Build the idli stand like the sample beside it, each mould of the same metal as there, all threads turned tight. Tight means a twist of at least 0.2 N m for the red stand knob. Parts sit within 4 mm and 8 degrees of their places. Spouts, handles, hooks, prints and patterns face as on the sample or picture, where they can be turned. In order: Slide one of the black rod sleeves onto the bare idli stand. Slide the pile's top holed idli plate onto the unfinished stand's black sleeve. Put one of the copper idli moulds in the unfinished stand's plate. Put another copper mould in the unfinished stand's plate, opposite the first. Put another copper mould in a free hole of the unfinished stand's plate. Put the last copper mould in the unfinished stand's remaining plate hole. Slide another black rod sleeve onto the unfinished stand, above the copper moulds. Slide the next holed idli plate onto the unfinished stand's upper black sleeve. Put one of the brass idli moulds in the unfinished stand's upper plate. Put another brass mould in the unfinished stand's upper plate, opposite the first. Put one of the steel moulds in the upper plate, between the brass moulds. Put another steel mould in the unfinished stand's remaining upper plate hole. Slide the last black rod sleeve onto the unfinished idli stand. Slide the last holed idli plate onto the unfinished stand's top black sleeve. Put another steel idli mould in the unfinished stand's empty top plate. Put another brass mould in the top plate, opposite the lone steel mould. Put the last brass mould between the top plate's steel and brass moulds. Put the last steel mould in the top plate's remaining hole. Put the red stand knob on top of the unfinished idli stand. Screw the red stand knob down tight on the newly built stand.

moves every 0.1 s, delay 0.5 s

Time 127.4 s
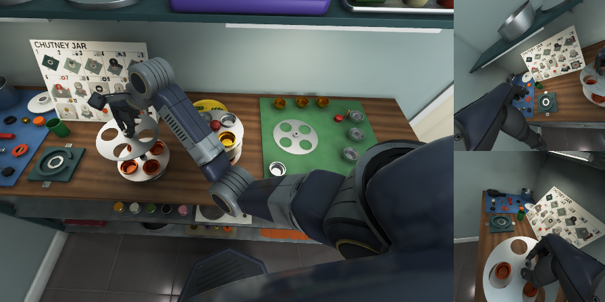C557 R428615340480595477425500566007t515530624i516560625m507545563r490542556l478542551e505614294 L372567301500600500538500408096t515512623i521394624m504394625r487393622l472396602e373565217 E478557

R502525499
R502529500
R502528500
R501524499
R501517499
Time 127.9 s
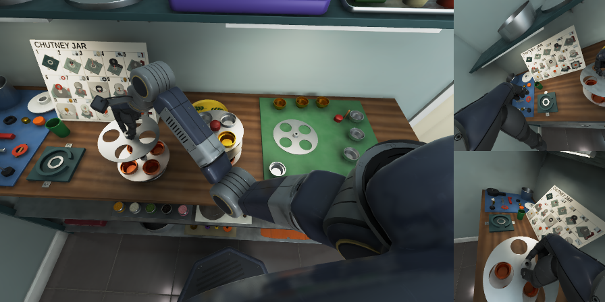C557 R428618340480595477425500566007t515530624i516560625m507545563r490542556l478542551e505615294 L372567301500600500538500408096t515512623i521394624m504394625r487393622l472396602e373565217 E478557

R501511499t502513496i502488496r500501500
R501504500t501504499i501496499
Rt500499500i500501500r500499500
R502500499t500498500i500502500r500499500
Rt500497500i499503500
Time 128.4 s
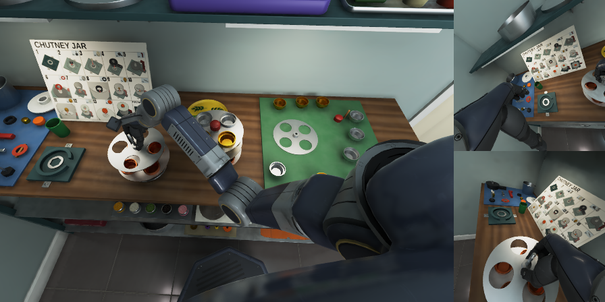C557 R428633340480595477425500566007t515530624i516560625m507545563r490542556l478542551e510620290 L372567301500600500538500408096t515512623i521394624m504394625r487393622l472396602e373565217 E478557

Rt500496500i499504500
Rt500494500i500507500m500498503r500499502l500498504
Rt500496500m500497505r500499506l500499503
R504496502t500497500i500505500m500498507r500499505l501498505
R508490508m500500506l501500503
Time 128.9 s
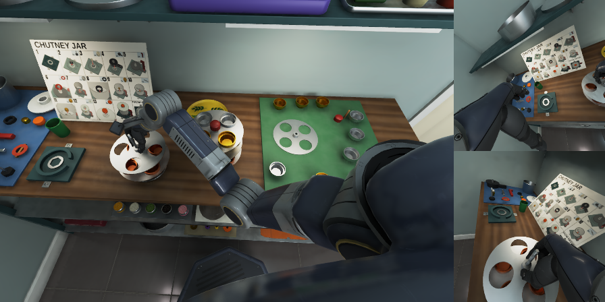C557 R428635340480595477425500566011t515528624i516563625m507545563r490542556l478542551e511621289 L372567301500600500538500408096t515512623i521394624m504394625r487393622l472396602e373565217 E478557

R515487515500501500500m499501506r500500502l500500503
R522488521501502500500r500500502l500500503
R529492528501503499500r500500502l500500502
R535498533502503498500r500500502
R538502535502504498500t500492500i500508500r500500502l501500501
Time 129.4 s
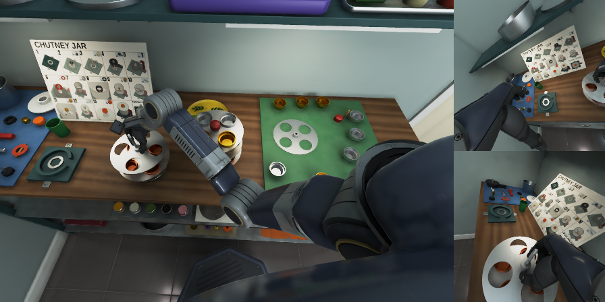C557 R429634341480595477425500566019t515522624i515571625m507542569r490540561l478540555e511620289 L372567301500600500538500408096t515512623i521394624m504394625r487393622l472396602e373565217 E478557

R538505536502505498500t500486500i500514500r500500502
R538506536502505498500t500487500
R539506536503505498500l500499501
R539506536503505497500
R538506536502506497500
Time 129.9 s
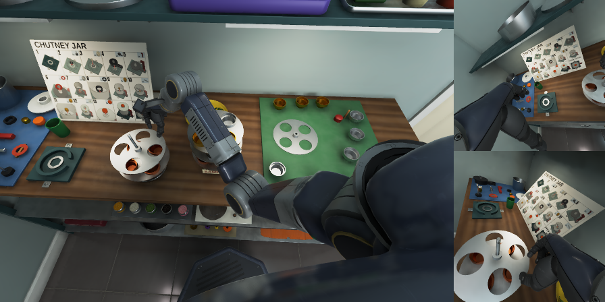C557 R443630356480596480428500569021t515521624i515572625m506543573r490540564l478540558e513619294 L372567301500600500538500408096t515512623i521394624m504394625r487393622l472396602e373565217 E478557

R538506536502506498500
R539507536502505498500
R539506536503505497500
R539506535503505497500
R541506533502505497500
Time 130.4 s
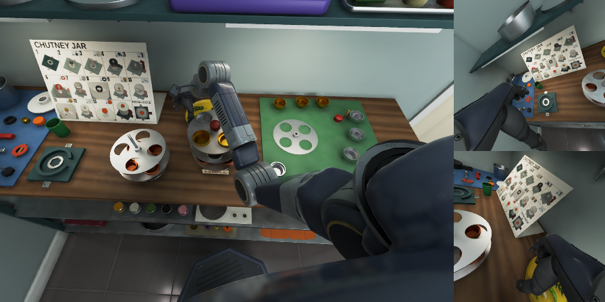C557 R463634376483598486435500576042t515507624i515586625m506543574r490540566l479539560e519618300 L372567301500600500538500408096t515512623i521394624m504394625r487393622l472396602e373565217 E478557

R543507530502506497500
R546507526502506497500
R548506523503505497500
R549506519502505497500
R550506515502505497500
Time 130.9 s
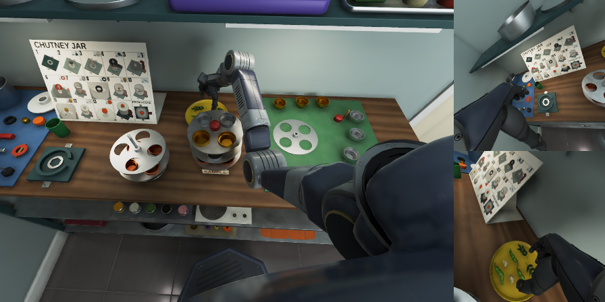C557 R484638396487599491443500582042t515507624i515586625m506543574r490540566l479539560e524614309 L372567301500600500538500408096t515512623i521394624m504394625r487393622l472396602e373565217 E478557

R551506511502505497500
R552506508502505497500
R553506504502505497500e513500501
R553506500501505497500
R550506499501505497500
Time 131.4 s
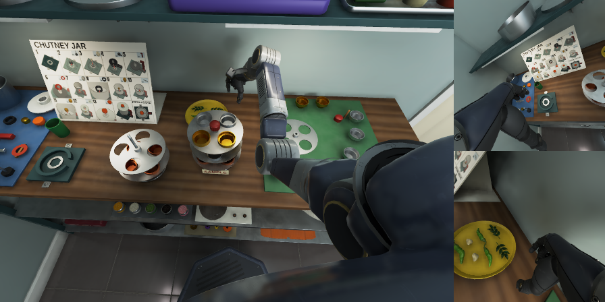C557 R509642409491599495451500587042t515507624i515586625m506543574r490540566l479539560e532611315 L372567301500600500538500408096t515512623i521394624m504394625r487393622l472396602e373565217 E478557

R546505498501504498500
R539504498501503498500
R531504499501503498500
R523504499
R517503499500502499500
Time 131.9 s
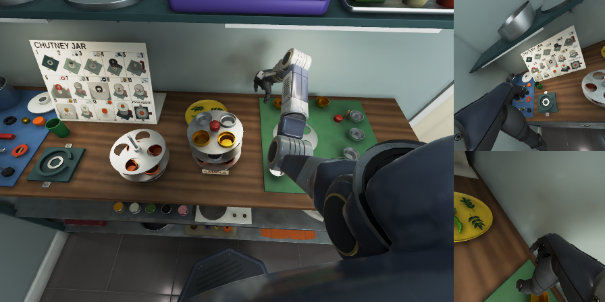C557 R538646413496600498460500591042t515507624i515586625m506543574r490540566l479539560e540611316 L372567301500600500538500408096t515512623i521394624m504394625r487393622l472396602e373565217 E478557

R511503499
R506503499
R503502499
hold
hold
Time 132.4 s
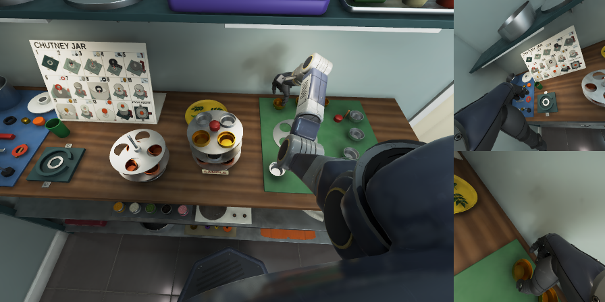C557 R555648412499600500464500593042t515507624i515586625m506543574r490540566l479539560e546611316 L372567301500600500538500408096t515512623i521394624m504394625r487393622l472396602e372565217 E478557

hold
hold
R499499499
hold
hold
R500500499
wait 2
